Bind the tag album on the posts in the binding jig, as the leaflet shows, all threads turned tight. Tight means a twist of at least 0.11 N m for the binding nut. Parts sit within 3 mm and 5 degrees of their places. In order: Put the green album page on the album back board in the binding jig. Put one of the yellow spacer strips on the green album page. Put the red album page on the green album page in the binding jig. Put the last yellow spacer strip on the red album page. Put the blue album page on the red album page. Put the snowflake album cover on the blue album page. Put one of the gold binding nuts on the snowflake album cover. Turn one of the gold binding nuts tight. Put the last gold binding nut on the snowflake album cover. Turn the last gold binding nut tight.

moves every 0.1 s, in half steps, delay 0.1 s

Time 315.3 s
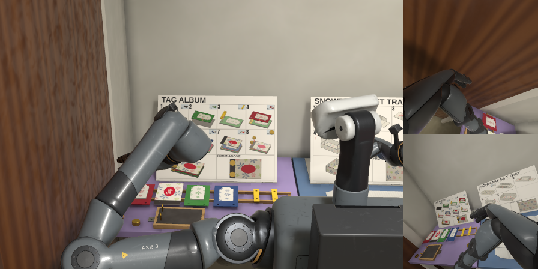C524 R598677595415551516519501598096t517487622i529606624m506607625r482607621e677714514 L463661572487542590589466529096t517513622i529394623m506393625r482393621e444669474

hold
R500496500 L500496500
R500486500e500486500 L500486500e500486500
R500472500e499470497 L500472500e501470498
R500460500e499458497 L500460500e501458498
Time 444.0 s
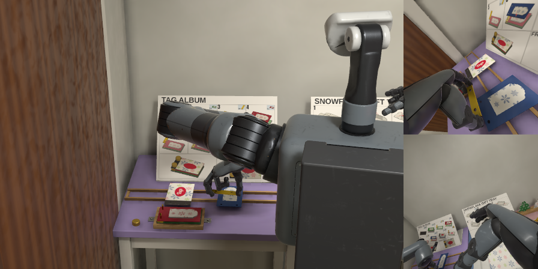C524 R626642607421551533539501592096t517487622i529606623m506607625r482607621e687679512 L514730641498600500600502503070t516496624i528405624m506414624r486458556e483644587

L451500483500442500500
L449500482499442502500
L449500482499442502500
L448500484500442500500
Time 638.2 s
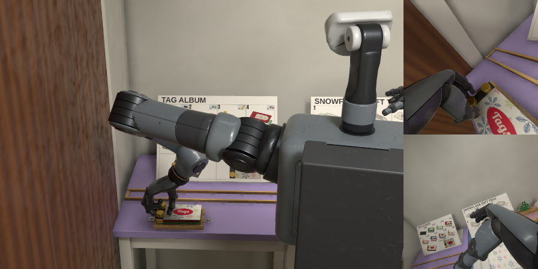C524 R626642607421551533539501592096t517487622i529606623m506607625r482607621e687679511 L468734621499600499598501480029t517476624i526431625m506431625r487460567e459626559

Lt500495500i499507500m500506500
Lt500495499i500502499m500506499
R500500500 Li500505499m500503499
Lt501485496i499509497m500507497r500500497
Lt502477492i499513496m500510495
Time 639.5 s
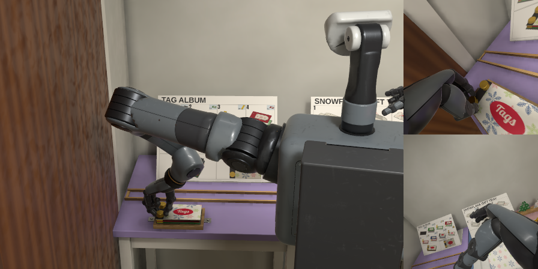C524 R626642608421551533539501592096t517487622i529606623m506607625r482607621e687679511 L468734620499600499591500459016t519469623i525437625m506437624r487460560e458623556

L498500499500526500500r500499498
L498500499500544500500r500499499
L499498497500534500500
hold
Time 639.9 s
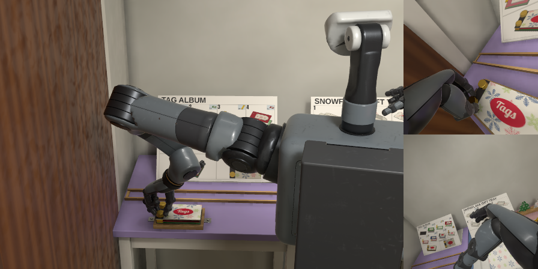C524 R626642607420551533539501592096t517487622i529606623m506607625r482607621e687679511 L468734620499600499581500442015t519469623i525437625m506437624r487458557e457620554

hold
L500500500t498477491r500499499
L500500500500506500500
L498498499500526500500
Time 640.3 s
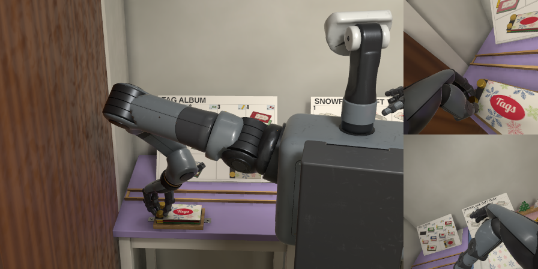C524 R626642608421551533539501592096t517487622i529606623m506607625r482607621e687679511 L468734620500600499580500439015t519469623i525437625m506437624r486458557e457620553

L499498497500544500500
L499500497500536500500
hold
hold
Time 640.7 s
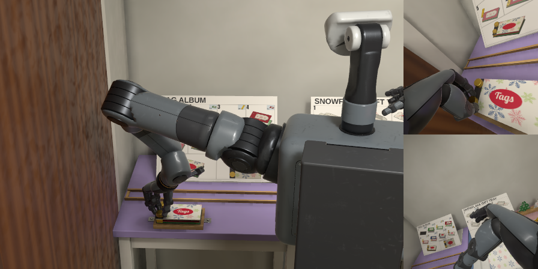C524 R626642607421551533539501592096t517487622i529606623m506607625r482607621e687679511 L468734620500600499564499423015t519468623i525437625m506437624r486457556e457617551

L498498499t498482494i499511496m500508497
L498496499t499494498i500504499m500503499
Lt500501500i500499500m500499500
Lt500501500i500499500m500499500
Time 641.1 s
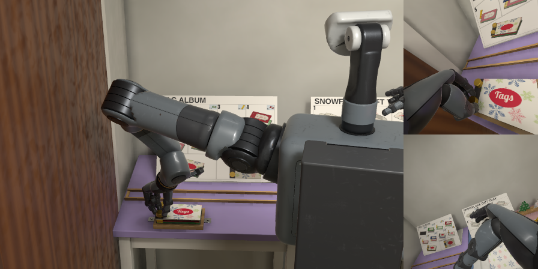C524 R626642608421551533539501592096t517487622i529606623m506607625r482607621e687679511 L468734620500600499564499423017t520469623i525436625m506437624r486457556e457617551

Lt500501500i500498500m500498500
Lt499502500i500498500m500498500
Lt499505500i501494500m500494500r500501502
Lt498508500i501494500m500493500r500501505
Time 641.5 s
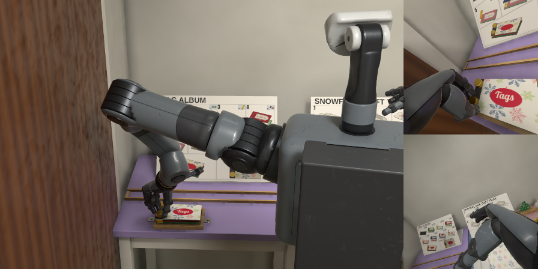C524 R626642607420551533539501592096t517487622i529606623m506607625r482607621e687679511 L467734620500600499564499423024t519473624i525432625m506433624r486457556e457617551

Lt498506500r500503507
Lr500502507
Lr500501505
L501486498t499506500i501495499m500495500r500500503
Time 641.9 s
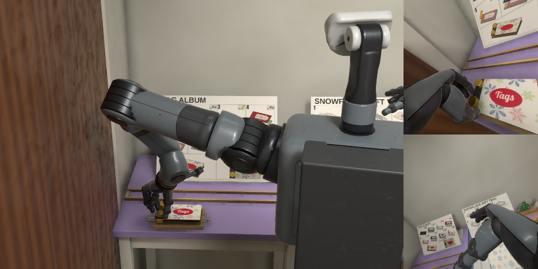C524 R626642607420551533539501592096t517487622i529606623m506607625r482607621e687679511 L467734620500600499564499423034t518479624i526428625m506428624r487460564e457617551

L501468498t499511500i501489499m500489500r500500502
L500448490t499512500i501488500m500488500
L501438474
L498432453500498500500e511438442
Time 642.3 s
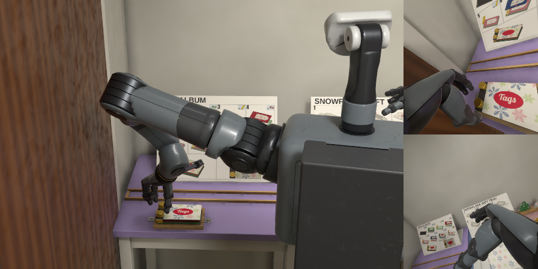C524 R626642608420551533539501592096t517487622i529606623m506607625r482607621e687679511 L467724618500600499564500423057t516490624i527416625m506416624r487460566e458609545

L496430435500496500500
L496436432500496500500
L496446439
L497460454498498499500
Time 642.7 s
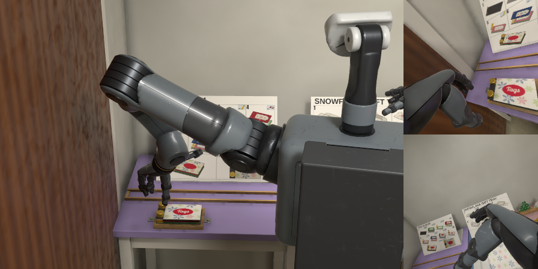C524 R626642607420551533539501592096t517487622i529606623m506607625r482607621e687680512 L466710604499600500565501424060t516491624i527415625m506415624r487460566e463595531

L499474470
L498488484
L499496494
hold
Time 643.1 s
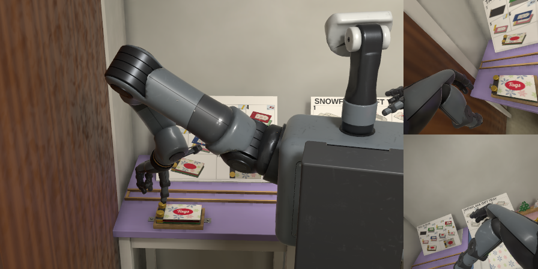C524 R626642607420551533539501592096t517487622i529606623m506607625r482607621e687680512 L466706600500600499566500425060t516491624i527415625m506415624r487460566e465591526

hold
hold
hold
hold
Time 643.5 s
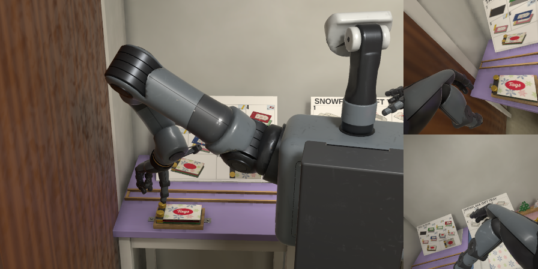C524 R626642607421551533539501592096t517487622i529606623m506607625r482607621e687679512 L466706600500600499566500425060t516491624i527415625m506415624r487460566e465591526

hold
hold
hold
hold
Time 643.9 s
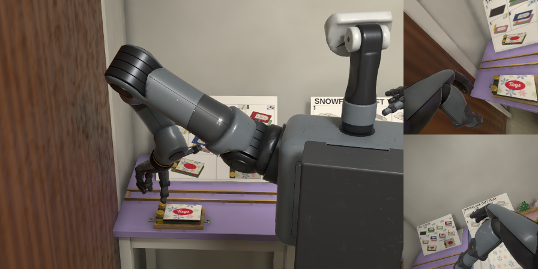C524 R626642607421551533539501592096t517487622i529606623m506607625r482607621e687679512 L466706600500600499566500425060t516491624i527415625m506415624r487460566e465591526

done
